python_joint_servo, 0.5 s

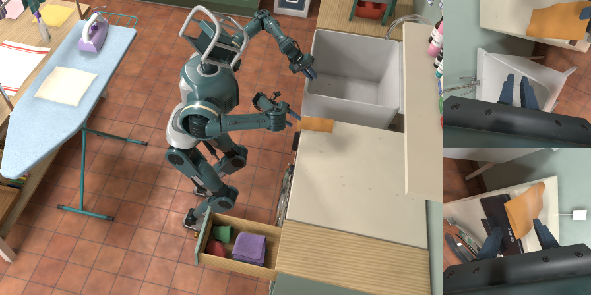R joints 93 -14 -119 102 -145 95 39, 428 105 859, 86 0 -51, 51 0 86, 60. L joints 93 69 -78 131 63 -78 -29, 475 252 1030, 70 -3 -72, -72 2 -70, 14. Torso joints 334. Base. Camera 399 -1351 2458, -14 60 -79, 97 23 0
right.servo_j([1.617, -0.243, -2.076, 1.783, -2.527, 1.654, 0.674])
right.gripper.move(0.060)
left.servo_j([1.631, 1.206, -1.367, 2.284, 1.093, -1.358, -0.498])
left.gripper.move(0.014)
torso.move(0.334)
base.move(0.000, 0.000, 0.000)

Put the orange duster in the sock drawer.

right.servo_j([1.605, -0.245, -2.090, 1.740, -2.540, 1.619, 0.661])
left.servo_j([1.631, 1.206, -1.367, 2.284, 1.093, -1.357, -0.499])
